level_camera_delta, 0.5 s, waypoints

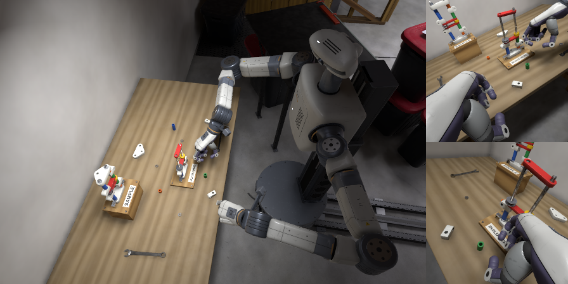R -70 1074 623, 11 92 -37, -94 -3 -35, 18, tips 17 24 106, 17 70 107, 6 44 74, -10 40 66, -22 39 59. L 30 1018 375, 9 94 33, 94 3 -35, 16, tips 18 -26 107, 17 -68 108, 6 -44 74, -10 -40 66, -21 -39 59. Base. Camera 1157, -3 83 56, 100 4 0

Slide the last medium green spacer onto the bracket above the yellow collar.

R504512477500464503501t500500500i501501500m500500500r500500500l500500500 L500500500500500500499t500500500i501500500m500500499r500500500l500500500 B500500500
